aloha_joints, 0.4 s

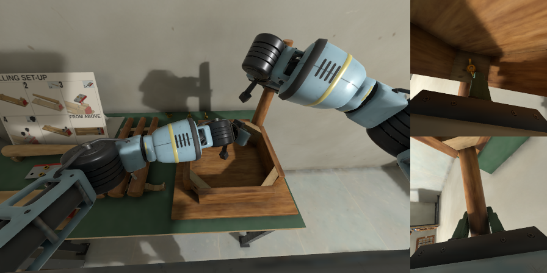R joints 116 30 -76 91 36 -109 92, 661 -255 254, 53 -52 -67, 71 71 1, 37. L joints 100 1 -88 75 32 -42 47, 616 -178 86, 59 -57 -57, 71 70 2, 0. Torso joints 360. Base. Camera 208 -3 519, 66 -3 -75, -5 -100 0
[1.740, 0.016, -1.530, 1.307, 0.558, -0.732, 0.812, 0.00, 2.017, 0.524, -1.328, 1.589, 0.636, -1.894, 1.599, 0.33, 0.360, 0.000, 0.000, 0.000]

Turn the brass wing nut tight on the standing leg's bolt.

[1.746, 0.008, -1.532, 1.312, 0.559, -0.743, 0.822, 0.00, 2.006, 0.526, -1.325, 1.583, 0.651, -1.886, 1.600, 0.24, 0.360, 0.000, 0.000, 0.000]
